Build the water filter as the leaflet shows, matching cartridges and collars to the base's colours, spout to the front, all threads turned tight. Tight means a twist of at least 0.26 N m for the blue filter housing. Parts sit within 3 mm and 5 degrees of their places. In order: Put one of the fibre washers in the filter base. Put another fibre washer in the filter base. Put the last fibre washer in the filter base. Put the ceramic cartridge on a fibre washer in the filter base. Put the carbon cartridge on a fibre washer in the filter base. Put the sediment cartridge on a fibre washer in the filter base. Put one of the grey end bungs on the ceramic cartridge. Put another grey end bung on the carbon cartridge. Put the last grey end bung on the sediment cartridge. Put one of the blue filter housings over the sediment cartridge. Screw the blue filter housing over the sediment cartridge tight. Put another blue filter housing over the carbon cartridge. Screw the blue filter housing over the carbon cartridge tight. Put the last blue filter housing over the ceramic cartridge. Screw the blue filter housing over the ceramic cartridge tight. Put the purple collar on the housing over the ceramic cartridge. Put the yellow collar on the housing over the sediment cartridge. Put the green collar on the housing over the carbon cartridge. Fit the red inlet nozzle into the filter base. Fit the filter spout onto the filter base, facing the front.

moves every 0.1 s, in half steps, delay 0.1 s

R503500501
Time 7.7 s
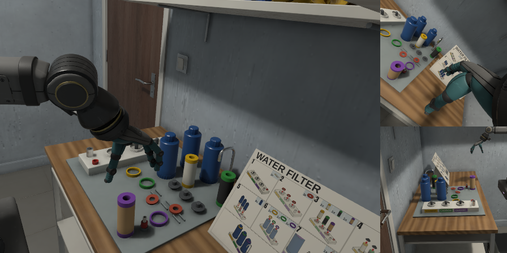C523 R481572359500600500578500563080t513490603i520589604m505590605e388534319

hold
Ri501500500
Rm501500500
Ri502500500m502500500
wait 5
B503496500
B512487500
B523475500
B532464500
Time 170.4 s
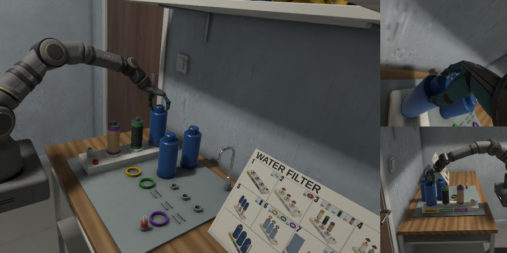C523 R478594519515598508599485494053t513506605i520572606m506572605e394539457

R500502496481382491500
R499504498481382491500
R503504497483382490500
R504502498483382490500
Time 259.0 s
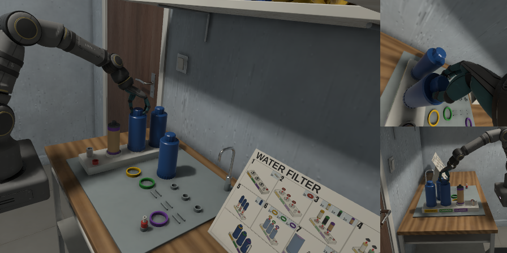C523 R457595503499600501600501506034t512516604i520562605m504563605e384522442

R500498500497634499500
R500500500497632499500t505529490i498485496m500486495
R499500498498598501500t502513498i499494499m500494499
R497500499498554501500t500499500i500501500m500501500
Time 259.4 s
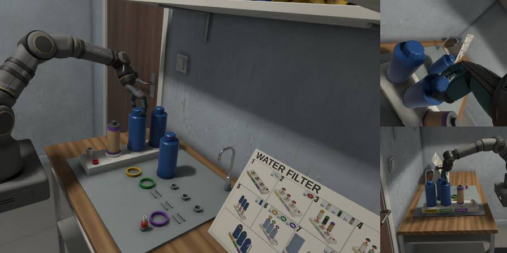C523 R458594503500600500574500432034t512516604i520562605m504562605e388537458

R497500499500518500500i500501500
Rt500498500i500501500m500501500
Rt500498500i500501500m500501500
Rt500495500i500504500m500504500
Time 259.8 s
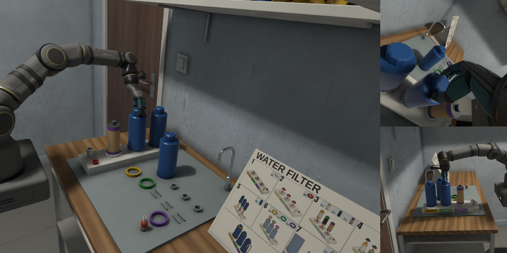C523 R457595503500600500555500417038t512514605i521565606m504565605e392544462

R502498499t500491500i499509500m500510500
Rt501493500i499509500m501509500
Rt501496500i499504500m501504500
R501500497500498500500t501500500i500499500m501499500
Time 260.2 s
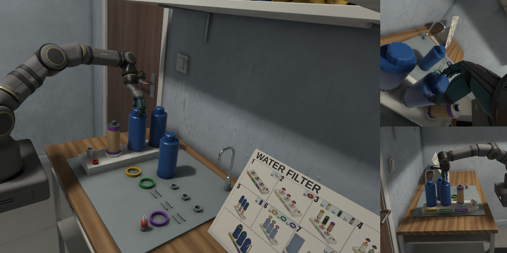C523 R457595503500600500556500417053t512507605i520573606m505573606e392544462

R502498499500466500500
R502498499500422500500
R501498497500384500500
R498498496500368500500
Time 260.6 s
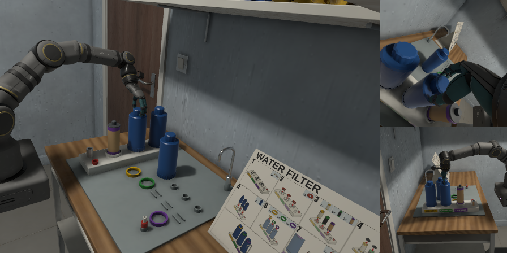C523 R458595504500600500569500428052t513507605i520572606m505572606e389539459

R499500498500364500500
R500500500500366500500
R500500500500370500500
R501500497500376500500
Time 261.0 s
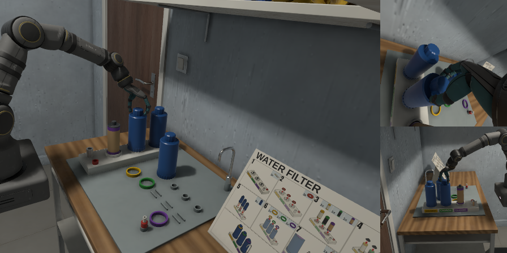C523 R457595503500600499600500499052t513507605i520572606m506572606e383523444

R501498497502382499500
R504498498502390499500
R506496498502394499500
R506498499501392502500
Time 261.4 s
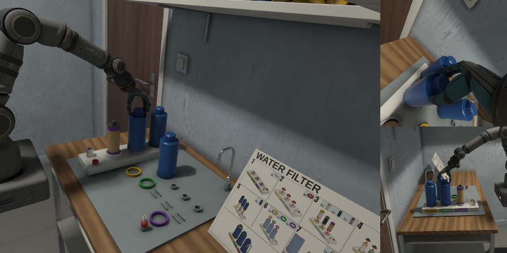C523 R457595503500600499576501565052t513507605i520572606m506572606e390518431

R504496500501384502500
R503496503503376503500
R503496503503370503500
R503496501504366505500
